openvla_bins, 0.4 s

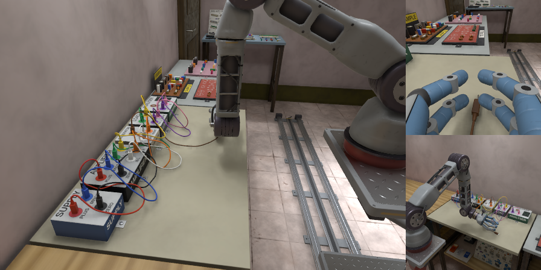R 77 -82 1058, 2 -20 98, 100 2 -1, 12, tips 19 -14 147, 18 14 146, -18 14 147, -18 -14 146. Base. Camera 514, 2 -87 -49

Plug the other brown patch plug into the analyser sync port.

128 137 130 128 148 139 24 128 128 128 128 128 128 128 128 128 128 128 128 128 128 128
